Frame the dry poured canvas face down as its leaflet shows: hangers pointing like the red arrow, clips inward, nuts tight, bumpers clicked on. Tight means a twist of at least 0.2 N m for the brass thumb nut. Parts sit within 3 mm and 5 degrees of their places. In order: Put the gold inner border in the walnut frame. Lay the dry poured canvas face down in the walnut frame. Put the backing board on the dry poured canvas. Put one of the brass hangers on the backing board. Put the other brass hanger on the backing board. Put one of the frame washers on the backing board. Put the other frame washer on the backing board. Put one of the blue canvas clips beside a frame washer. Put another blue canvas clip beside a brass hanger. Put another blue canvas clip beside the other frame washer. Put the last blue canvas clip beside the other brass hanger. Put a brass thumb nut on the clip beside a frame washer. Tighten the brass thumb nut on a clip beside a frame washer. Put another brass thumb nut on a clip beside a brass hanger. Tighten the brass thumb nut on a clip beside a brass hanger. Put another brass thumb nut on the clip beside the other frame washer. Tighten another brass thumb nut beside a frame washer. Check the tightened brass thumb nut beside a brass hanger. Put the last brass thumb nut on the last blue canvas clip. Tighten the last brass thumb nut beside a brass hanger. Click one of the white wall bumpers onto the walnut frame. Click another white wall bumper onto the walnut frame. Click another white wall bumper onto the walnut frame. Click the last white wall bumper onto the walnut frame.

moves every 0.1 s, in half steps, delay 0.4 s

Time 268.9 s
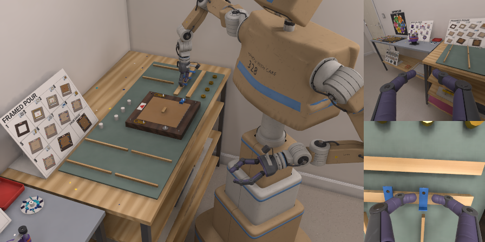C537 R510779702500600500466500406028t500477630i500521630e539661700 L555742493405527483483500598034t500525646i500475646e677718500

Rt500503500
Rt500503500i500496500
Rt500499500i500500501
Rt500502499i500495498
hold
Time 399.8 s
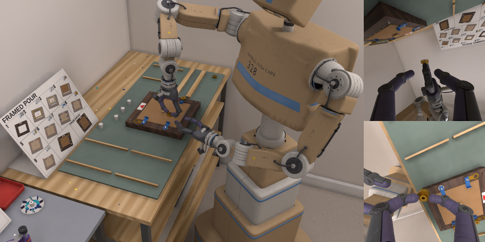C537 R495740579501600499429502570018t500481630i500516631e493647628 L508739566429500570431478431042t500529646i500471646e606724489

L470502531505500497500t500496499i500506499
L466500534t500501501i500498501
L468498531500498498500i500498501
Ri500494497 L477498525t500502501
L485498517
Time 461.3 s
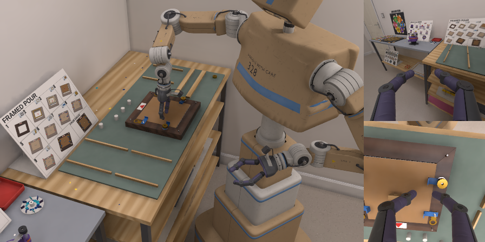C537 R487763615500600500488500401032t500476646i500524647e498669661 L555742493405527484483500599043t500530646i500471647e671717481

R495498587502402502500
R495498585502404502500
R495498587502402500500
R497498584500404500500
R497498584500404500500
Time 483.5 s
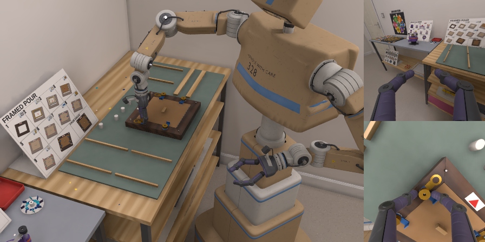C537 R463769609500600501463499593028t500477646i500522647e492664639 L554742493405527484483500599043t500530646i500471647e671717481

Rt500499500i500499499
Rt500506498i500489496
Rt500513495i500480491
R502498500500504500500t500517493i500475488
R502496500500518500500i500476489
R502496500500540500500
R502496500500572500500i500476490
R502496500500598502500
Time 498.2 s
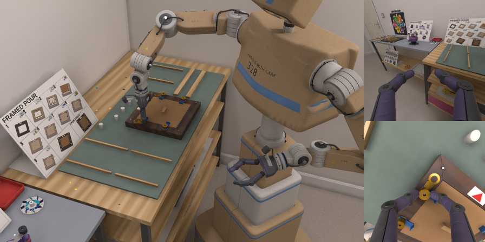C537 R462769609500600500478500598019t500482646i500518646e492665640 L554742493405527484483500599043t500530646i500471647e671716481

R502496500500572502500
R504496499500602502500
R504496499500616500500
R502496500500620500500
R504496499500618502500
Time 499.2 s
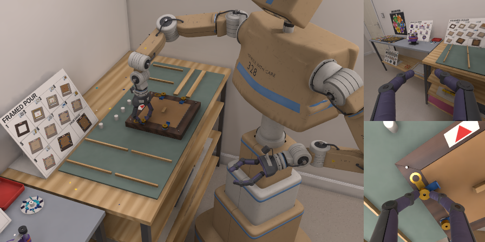C537 R462770609500600501587500549018t500483646i500517646e493670642 L554742493405527484483500599043t500530646i500471647e671716481

R502496498500622502500
R502496498500620502500
R502496498498620500500
R502496498498620500500
R502496498500618502500
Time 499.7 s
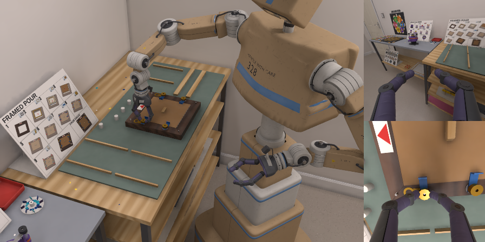C537 R463770609500600501576500435018t500482646i500517646e494676644 L555742493405527484483500599043t500530646i500471647e671716481

R502496498500620502500e499500496
R500496498500620502500
R500494498500620502500e499496496
R500496500498620502500
R500496500498620502500e500498502
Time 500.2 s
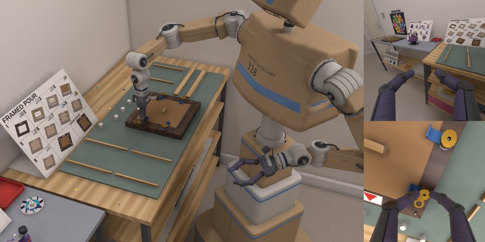C537 R463770609500600501486501401018t500482646i500517646e495680644 L554742493405527484483500599043t500530646i500471647e671716481

R500494500500620500500
R500496500500620500500
R500496500500620502500
R502494500500610502500t500513495i500482493
R502494500500572502500t500505498i500494498
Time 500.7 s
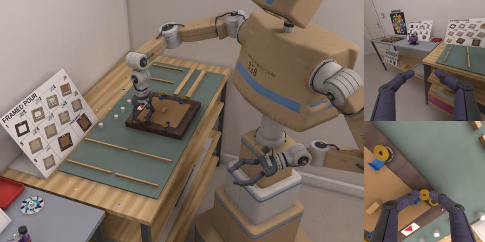C537 R463770609500600501405500468018t500482646i500517646e495680644 L554742493405527484483500599043t500530646i500471647e671717481

R502492502t500499500i500501500
R502484500500492502500t500497500i500503500e496486503
R502478500500466500500t500497500e492472502
R502484502500430498500e494474501
R502492502500398498500t500498500i500502500e493476497
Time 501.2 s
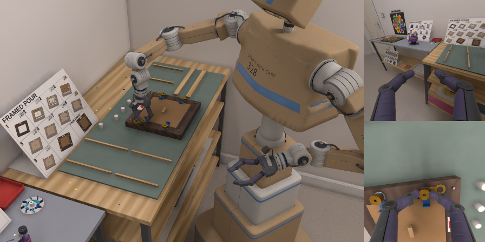C537 R462769609501600501415500552020t500481646i500518646e496683644 L554742493405527484483500599043t500530646i500471647e671717481

R504496499500384500500e493476497
R504496499500384500500i500502500
R502496500500382498500
R502496500500380498500e494480491
R502498500500384500500
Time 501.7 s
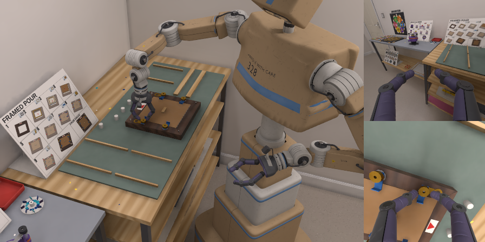C537 R462767609500600501400500497026t500478646i500521646e495678645 L554743493405527484483500599043t500530646i500471647e671717481

R502498500500382500500
R504498501500380500500
R504496501500380500500
R502496500500384500500
R502496500502382500500
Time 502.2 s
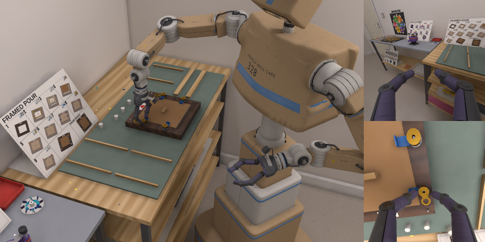C537 R462767609500600500456500410028t500477646i500522646e494672644 L554742493405527484483500599043t500530646i500471647e671717481

R504496501502384500500
R502496500500380500500
R502498502500380498500
R502498502500380498500e497478486
R502496502500382500500
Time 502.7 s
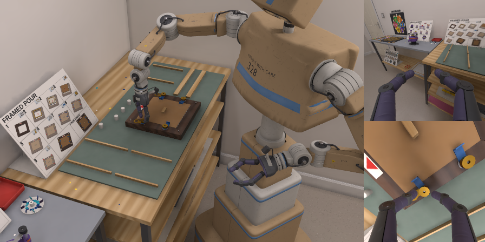C537 R463767609500600501560500420028t500477646i500522646e493669643 L554742493405527484483500599043t500530646i500471647e671717481

R502496500500384500500
R502496500500384500500e498494492
R502496500500384500500e500504498
R502498502500384500500
R502498502500380500500e500502498
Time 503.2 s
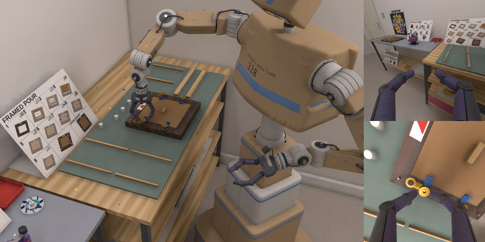C537 R463767609500600500598499518028t500477646i500522646e492664641 L554742493405527484483500599043t500530646i500471647e671717481

R502500500500382500500e502506500
R502504502500388500500
R502508500500414500500e498508492
R502510500500446500500e502516498
R502508502500472500500e500516498
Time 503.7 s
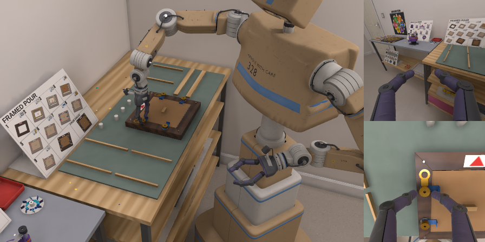C537 R463767609500600500530499595028t500477646i500522646e492663641 L554742493405527484483500599043t500530646i500471647e671717481

hold
hold
R502496500
hold
R502496500500492500500
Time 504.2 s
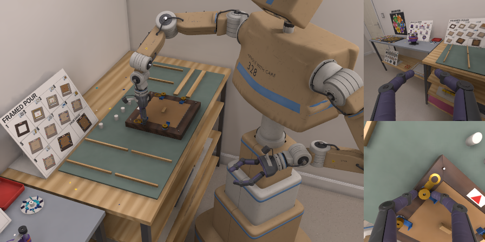C537 R462770609500600501473499596028t500477646i500522646e492666640 L554743493405527484483500599043t500530646i500471647e671717481

R502496500500482500500
R502498500500478500500
R502498502500478500500t500505500i500496500
R502496502500486500500
Rt500505500
Rt500499500i500496501
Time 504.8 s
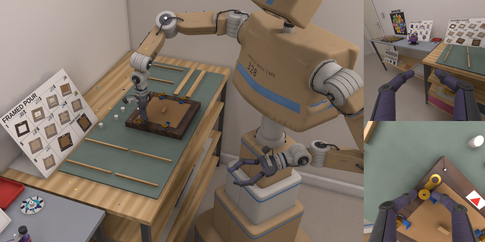C537 R462769609500600501466500594028t500477646i500522646e492665640 L554742493405527484483500599043t500530646i500471647e671717481

Rt500505498i500494498
Rt500517493i500478490
Rt500527487i500465480
Rt500529485i500462477
R502496500500504500500t500529485i500462477
R502496502500516500500
R502496502500536502500
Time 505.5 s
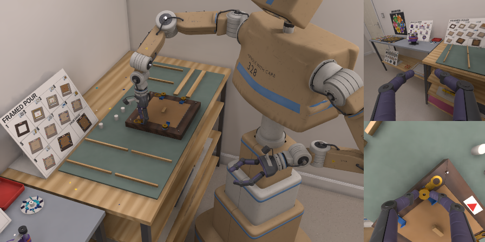C537 R462769609500600501458500591019t500482646i500517646e492665640 L554742493405527484483500599043t500530646i500471647e671717481

R502496502500570502500
R502496502500598500500
R502496502500612500500
R502496502500616502500
R504496499500616502500
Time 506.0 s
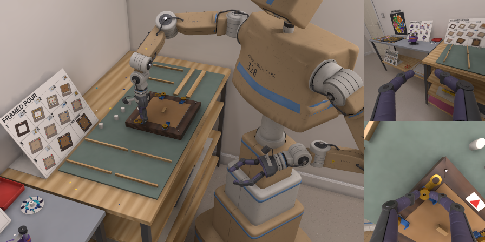C537 R462770609500600501470499596017t500483645i500517645e492666640 L554742493405527484483500599043t500530646i500471647e671717481

R504496499500614502500
R502496500500612500500
R502496500498614500500
R504496499500616502500
R504496499500614502500
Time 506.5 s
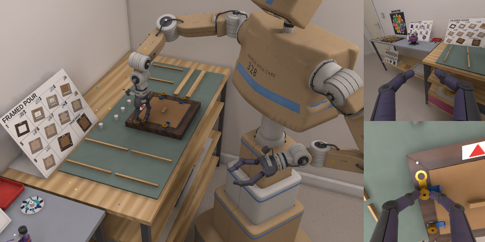C537 R462770609500600501565499576017t500483645i500517645e493671642 L554742493405527484483500599043t500530646i500471647e671717481

R502496500500616500500
R502496500500614500500e504510497
R502496498500616502500
R502496498500614502500
R502494500498616502500
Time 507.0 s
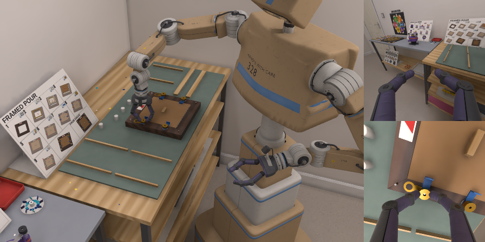C537 R462770609500600501598500480017t500483645i500517645e494675644 L554742493405527484483500599043t500530646i500471647e671717481

R502494500498606502500
R502496498500568500500
R502496498500526500500
hold
hold
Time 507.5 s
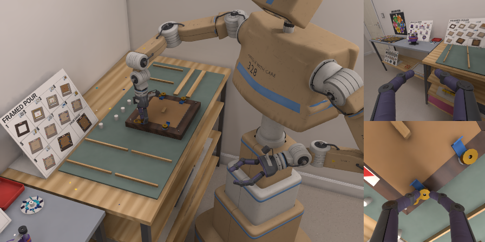C537 R463770609500600500521500402017t500483645i500517646e495680645 L554742493405527484483500599043t500530646i500471647e671717481

R502494500500514500500e497492496
R502494500500532500500
R500496498500538500500e499494496
R502496500500538500500
R502494500500538502500
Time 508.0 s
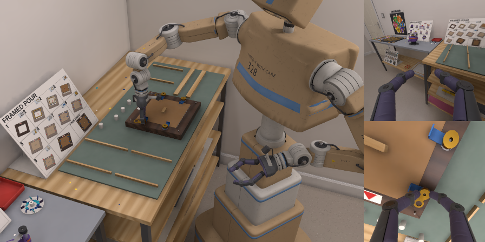C537 R463770609500600500499500400017t500483645i500517645e495680645 L554742493405527484483500599043t500530646i500471647e671717481

R500494500500540502500
R500496500500540500500
R502494500500538500500e497492496
R502494500500538500500
R502496500500540500500
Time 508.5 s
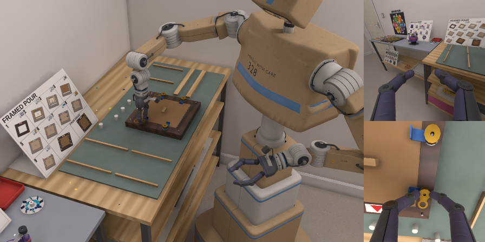C537 R463770609500600501465501406017t500483645i500517645e495680645 L554742493405527484483500599043t500530646i500471647e671717481

R502494500500540502500
R502494500500540502500
R502496500500540500500e499494496
R502496500500538500500
R502494500500528500500
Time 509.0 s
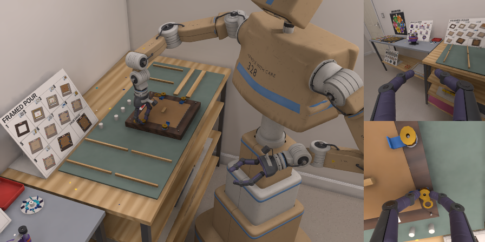C537 R463770609501600501437501423017t500483645i500517645e495680644 L554742493405527484483500599043t500530646i500471647e671717481

R502494500500520500500
R502496500500516500500
R502496500500514502500
R502494500500514502500
R502496500500496500500
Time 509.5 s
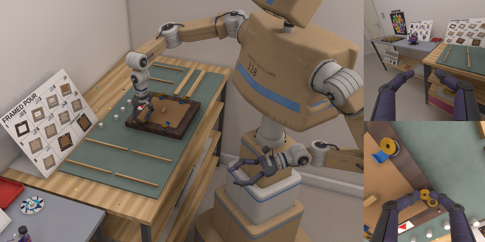C537 R463770609501600501415501448017t500483645i500517645e495680644 L554743493405527484483500599043t500530646i500471647e671717481

hold
hold
hold
hold
Rt500515494i500478491
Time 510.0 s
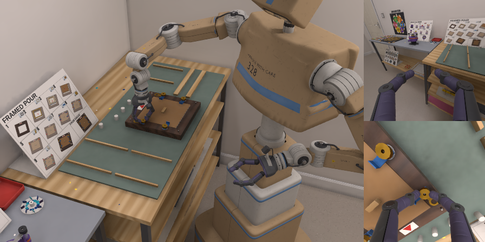C537 R463770609500600501412500453017t500483645i500517645e495680644 L554742493405527484483500599043t500530646i500471647e671717481

Rt500501500i500499500
Rt500498500i500502500
Rt500497500i500503500
Rt500498499
hold
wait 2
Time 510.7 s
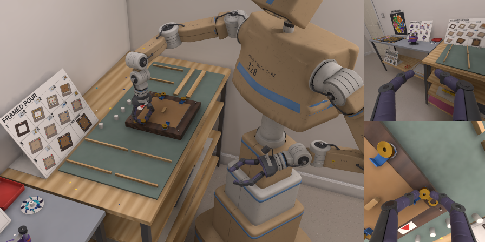C537 R462770609500600501412501452023t500480646i500520646e495680644 L554742493405527484483500599043t500530646i500471647e671717481

R502494502t500499500
R502490502i500501501
R502482500t500498501e496484499
R504470499i500502501e492472500
R504460501i500501500e493466506
R502454502498500500500e496468511
R502462502e498474509
hold
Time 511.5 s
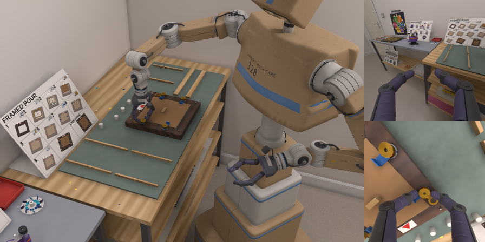C537 R462767609500600501412501452027t500478646i500522647e495676645 L554742493405527484483500599043t500530646i500471647e671716481

hold
hold
R502496500 B500500501
B502501509
B506503524
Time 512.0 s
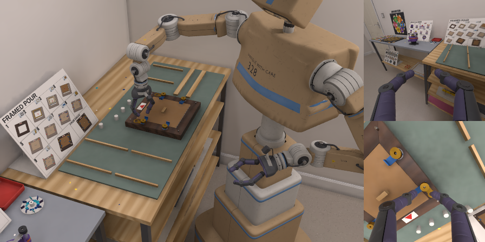C537 R463760609500600500412500452029t500477646i500522647e494671647 L555743493405527484483500599043t500530646i500471647e671717481

B510505541
B514506555
B515507562
B516508565
B515508563
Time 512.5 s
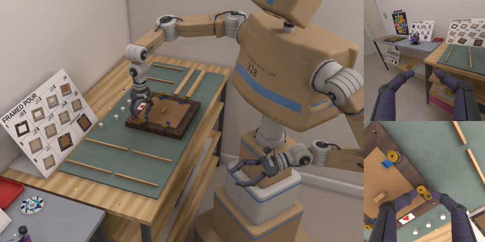C537 R460760601500600500415500448029t500477646i500522647e488671637 L558742489406527479478500598043t500530646i500471647e676717483

B514507556
B511505543
B507503527
hold
hold
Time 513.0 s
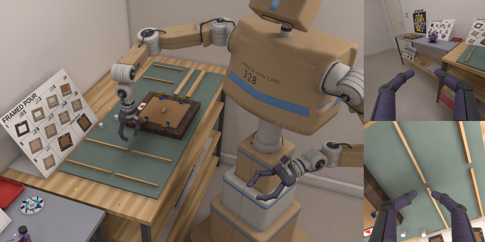C537 R453760559500600500429500430029t500477646i500522647e472671601 L573743473413527459457500590043t500530646i500471647e690717494

hold
hold
hold
hold
hold
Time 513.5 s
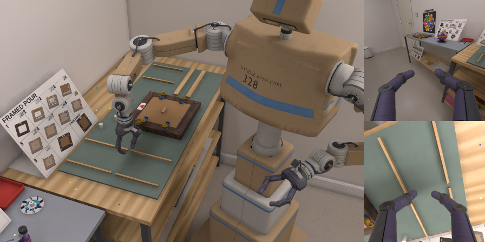C537 R453759547500600500434500425029t500477646i500522647e469671593 L579742469416527453451500587043t500530646i500471647e693717497

R494498530t500499500i500501500e496490521
R484500560500498500500e493486544
R474500593500496500500
R468502613500496500500
R464504622500496500500
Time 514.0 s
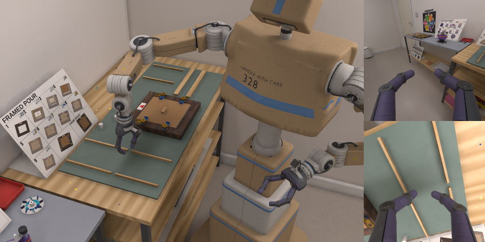C537 R452760547500600500434500425029t500477646i500522647e469671595 L578742469416527453451500587043t500530646i500471647e692717497

R464502622500496500500
R464502622500496500500
R465502619500496500500
R465502619502496500500
R465502619502496500500
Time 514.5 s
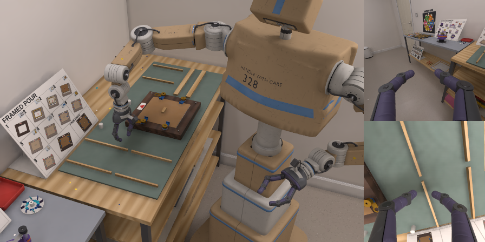C537 R444761574500600500436500423030t500476646i500523647e470668618 L578742469416527453451500587043t500530646i500471647e692717497

R466504621500496502500
R467506615500496502500
R474512593
R481518567500496502500
R490520539
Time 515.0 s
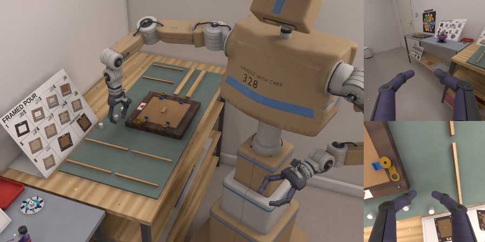C537 R434762607501600500439500421030t500476646i500523647e475667632 L578742469416527453451500587043t500530646i500471647e692717497

R498520519
R501512506
R502506502
hold
hold
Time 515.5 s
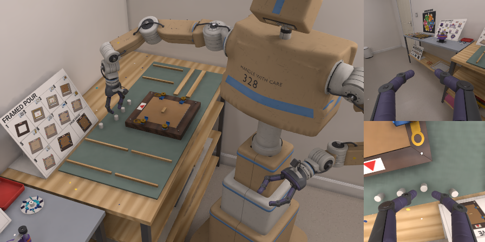C537 R428767626500600500442500419030t500476646i500523647e475670632 L578742469416527453451500587043t500530646i500471647e692717497

hold
hold
R502496498
hold
R504496497
hold
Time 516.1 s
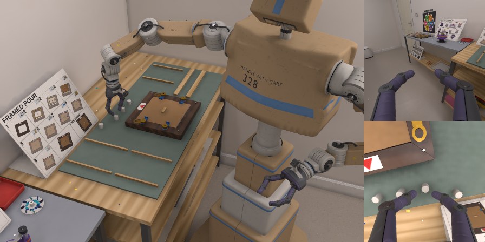C537 R428769626500600500442500419030t500476646i500523647e475670632 L578742469416527453451500587043t500530646i500471647e692717497

hold
hold
R502504500
R500514500
R502524500
R502528500
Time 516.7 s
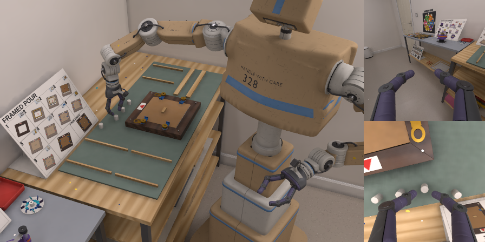C537 R428769626500600500442500419030t500476646i500523647e475670632 L578742469416527453451500587043t500530646i500471647e692717497

R502522500
R502512500500500500500t500505500i500495500
hold
Rt500505500i500495500
R502496502t500505500i500495500
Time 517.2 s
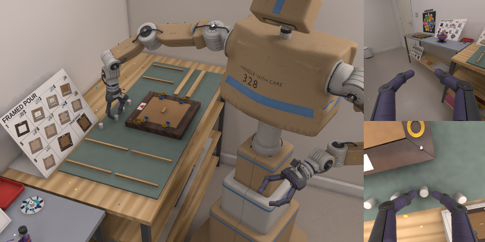C537 R428775626500600500442500419030t500476646i500523647e474674629 L578742469416527453451500587043t500530646i500471647e692717497

Rt500505500i500495500
Rt500505500i500495500
Rt500502499i500496499
Rt500505497i500492496
Rt500508496i500487494
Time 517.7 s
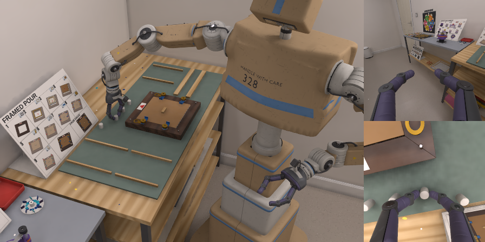C537 R428777626500600500442500419017t500483646i500517647e474675627 L578742469416527453451500587043t500530646i500471647e692717497

Rt500509496i500487494
R504492501
R506468501i500488496
R513442501
R545430511t500508497
R580432522
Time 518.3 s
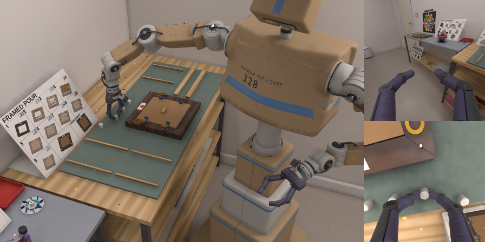C537 R428777626500600500442500419014t500484646i500515646e474675627 L578742469416527453451500587043t500530646i500471647e692717497

R604452530
R615480532500500498500e564466581
R623494532e571474577
R625496531
R623498532
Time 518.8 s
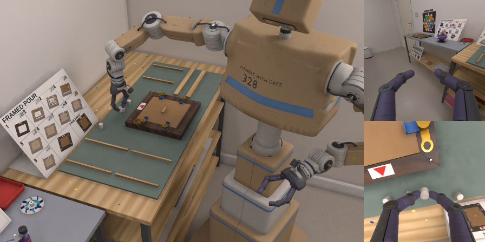C537 R439762629499600500442499419014t500484645i500516646e484662648 L578742469416527453451500587043t500530646i500471647e692717497

R623498532
R621498532
R621498532e581474538
R619496533e591482534
R621498530
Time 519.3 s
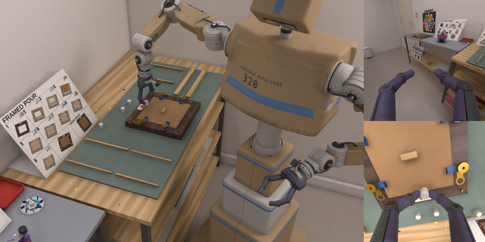C537 R470761637499600501442500419014t500484645i500516646e504655665 L578742469416527453451500587043t500530646i500471647e692717497

R623500530
R616500529e573460507
R599502525e540458498
R571506518e518472496
R546510513e508490498
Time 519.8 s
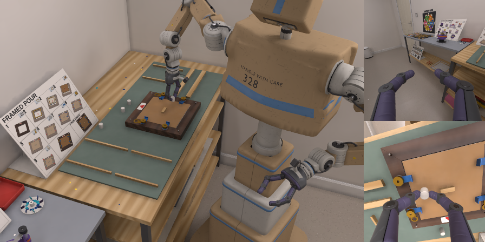C537 R503761646499600500442500419014t500484645i500516646e528649673 L578742469416527453451500587043t500530646i500471647e692717497

R524510507e502502500
R513508503e494504499
R506506501e485502499
Re487500499
hold
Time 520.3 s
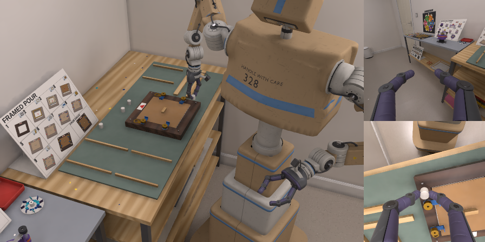C537 R523764652500600500442500419014t500484645i500516646e534643673 L579742469416527453451500587043t500530646i500471647e692717497

hold
hold
hold
R500498498
R498498498
